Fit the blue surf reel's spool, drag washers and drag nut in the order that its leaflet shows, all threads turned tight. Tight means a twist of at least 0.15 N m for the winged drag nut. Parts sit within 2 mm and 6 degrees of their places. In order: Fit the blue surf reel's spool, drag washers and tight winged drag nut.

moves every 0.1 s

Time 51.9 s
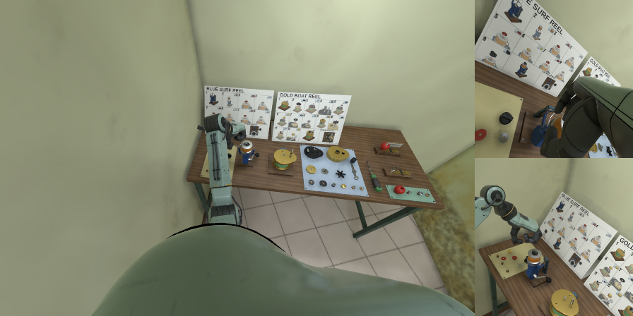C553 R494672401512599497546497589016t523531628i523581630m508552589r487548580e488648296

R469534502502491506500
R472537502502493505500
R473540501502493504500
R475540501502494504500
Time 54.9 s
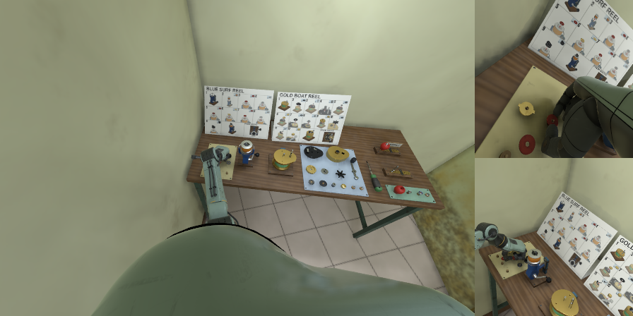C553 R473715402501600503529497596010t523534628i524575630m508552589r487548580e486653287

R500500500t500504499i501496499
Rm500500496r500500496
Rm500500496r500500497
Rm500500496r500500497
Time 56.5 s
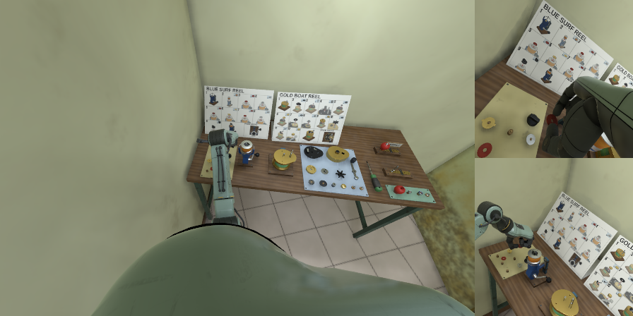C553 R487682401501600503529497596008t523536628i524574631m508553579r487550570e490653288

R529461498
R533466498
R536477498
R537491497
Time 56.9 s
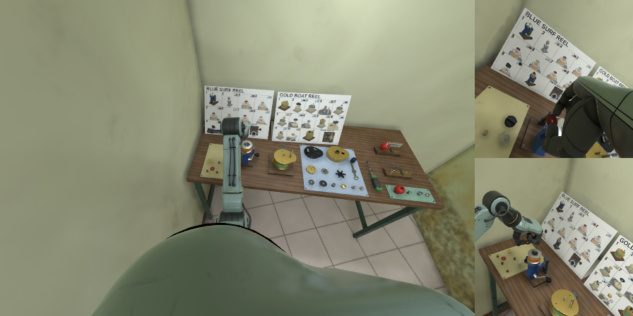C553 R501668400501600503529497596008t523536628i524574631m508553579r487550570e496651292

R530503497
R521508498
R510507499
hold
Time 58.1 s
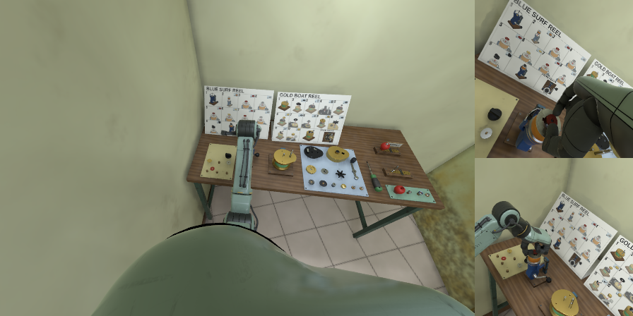C553 R512672400501600503529497596008t523536628i524574631m508553579r487550570e500651291

R500504500
hold
hold
hold
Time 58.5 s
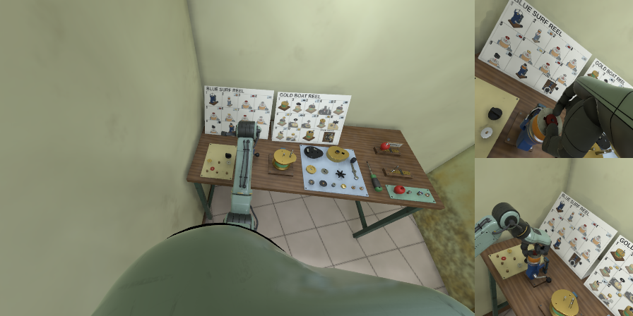C553 R512673400501600503529497596008t523536628i524574631m508553579r487550570e500651290

hold
Rt500501499
Rt500501500i500499500
Rt500499500i500501500
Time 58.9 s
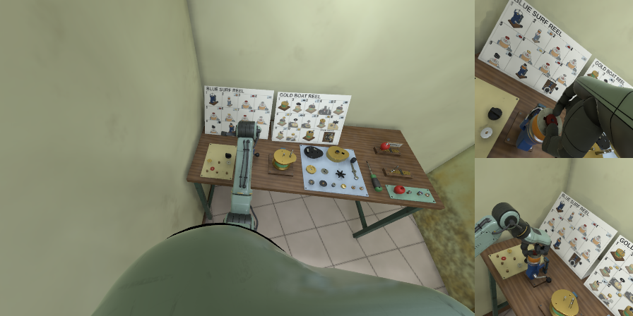C553 R512673400501600503529497596008t523536628i524574631m508553579r487550570e500651290

hold
Rt500498500i500502500
Ri500502500
Rt500496500i499506500m500499504r500499504
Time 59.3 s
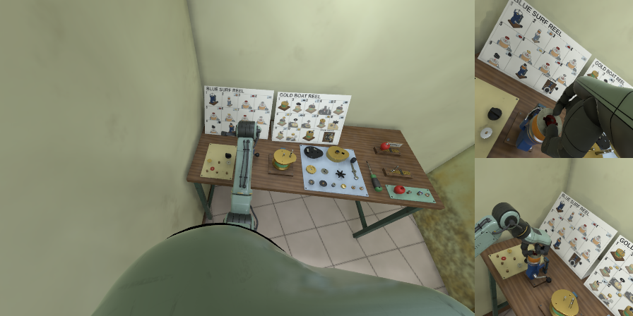C553 R512673400501600503529497596011t523534628i524576631m508553579r487550570e500651290

Rm500499506r500499506
Rm500500507r500499507
Rm500500506r500499505
R500499500m500500504r500500503
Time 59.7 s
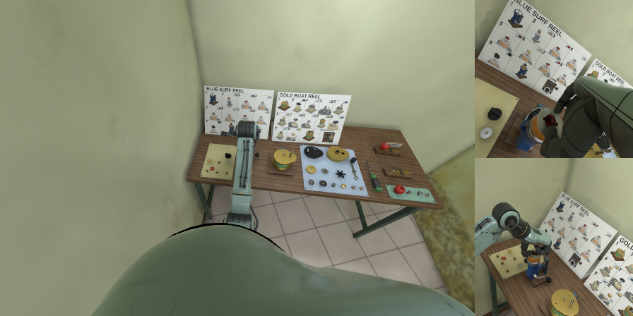C553 R512673400501600503529497596016t523531628i523581631m508553588r487548578e500651290

Rr500500502
R500499500m500500501
R500499500
hold
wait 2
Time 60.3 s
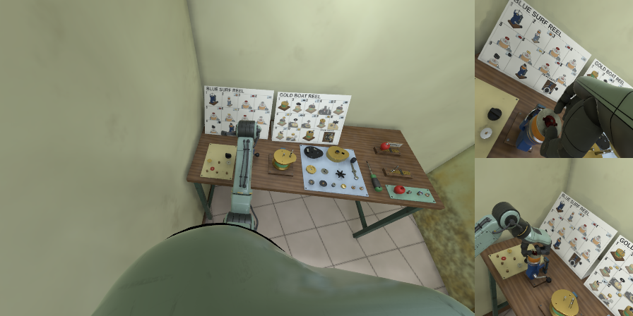C553 R512672400501600503529497596016t523531628i523581631m508552589r487549579e500651290

R495491500
R489484501500499500500
R476489502500497500500
R464500502500496500500
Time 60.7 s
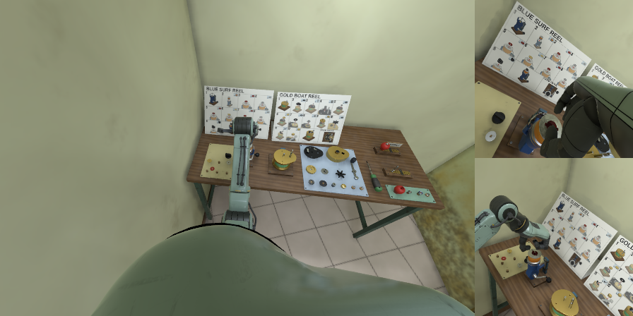C553 R506668401501600503527497596016t523531628i523581631m508552589r487549579e498650292

R457514503500496500500
R456525503500496500500
R457531503500496500500
R459533503500496500500
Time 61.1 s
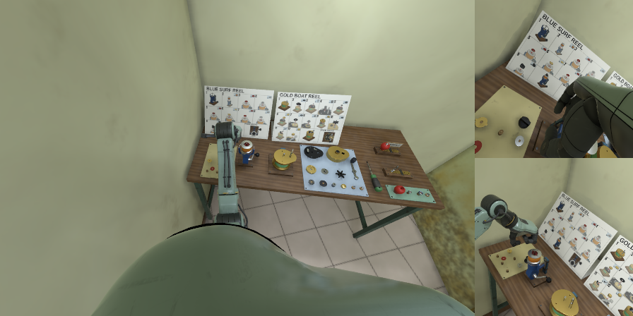C553 R490675402501600503521497598016t523531628i523581631m508552589r487549579e491651290

R460534503500497501500
R460534503501497501500
R461534502501497500500
R463532502501497500500
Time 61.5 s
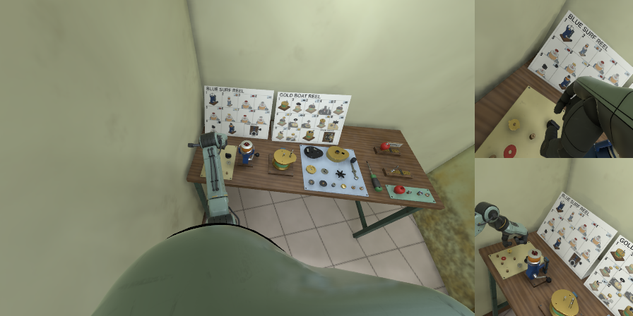C553 R470693403501600502516498599016t523531628i523581631m508552589r487549579e486652288

R469527502501497501500
R475522502500497501500
R487512502
R497503501
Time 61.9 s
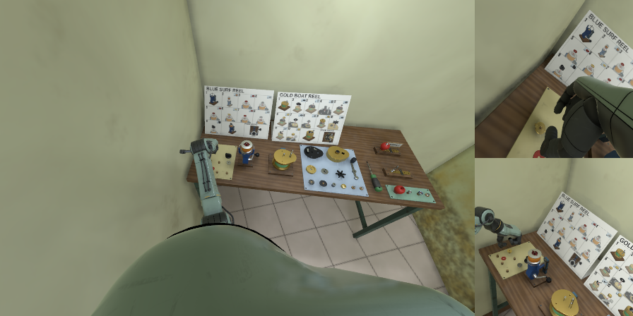C553 R459702404501600502512498599016t523531628i523581631m508552589r487549579e482651289

R501500500
R501500499
hold
hold
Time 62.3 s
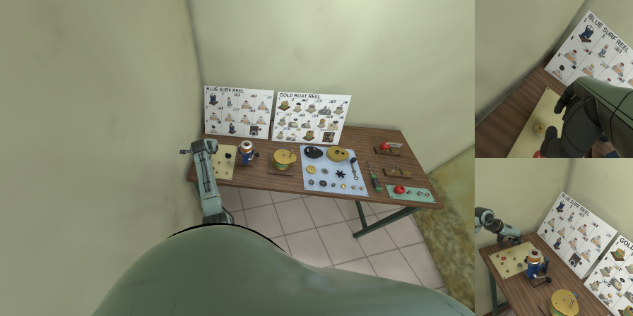C553 R459702404500600502512498599016t523531628i523581631m508552589r487549579e482651289

R500513501
R500525501
R500526501
R500521501
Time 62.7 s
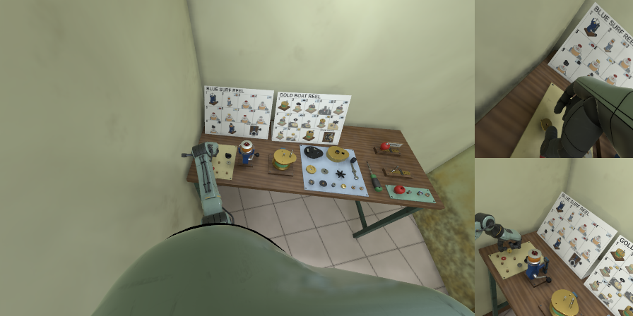C553 R459709404500600502512498599016t523531628i523581631m508552589r487549579e482651290

R500515500
R500509499
hold
R500501500
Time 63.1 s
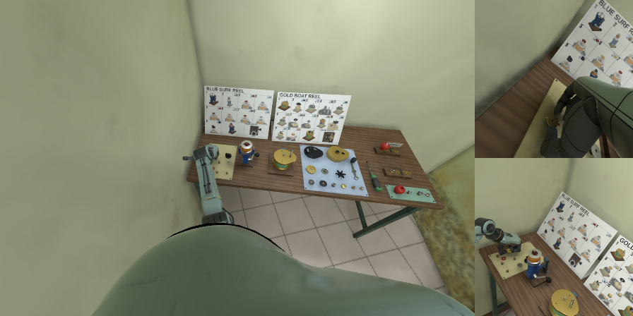C553 R459715404500600502512498599016t523531628i523581631m508552589r487549579e482651290

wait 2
Rt500502500i500498499
Rt499505501i500495500
Rt499505500
Ri501495500
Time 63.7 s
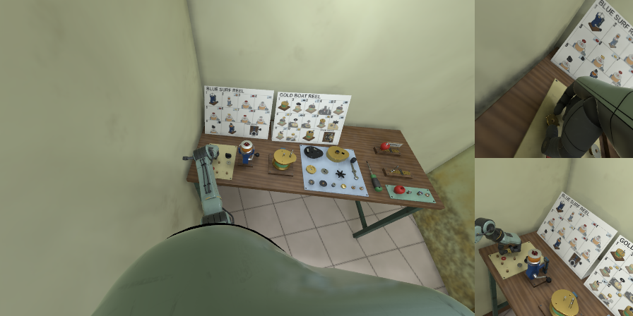C553 R459715404500600502512498599012t522534629i523578631m508552589r487549579e482651290

Rt500502500i501495500
Rt500498500i500498500
Rt501499499i500499499
Rt501501498i500498498m500500497r500500497
